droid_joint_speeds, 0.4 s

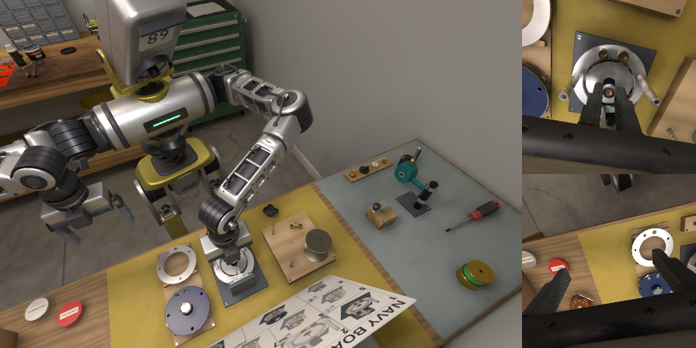R joints 132 74 -108 142 -65 95 -103, 256 -248 186, 0 0 -100, 17 99 0, 110. L joints 100 6 -109 84 102 -74 65, 437 -25 59, 0 0 -100, 17 99 0, 17. Torso joints 412. Base. Camera 719 -96 692, -56 35 -75, 57 82 -5

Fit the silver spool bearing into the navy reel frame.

[0.00, 0.00, 0.00, 0.00, 0.00, 0.00, 0.00, 0.00, -0.01, -0.02, -0.06, -0.01, 0.01, 0.06, 0.00, 1.00, 0.001, 0.000, 0.000, 0.000]
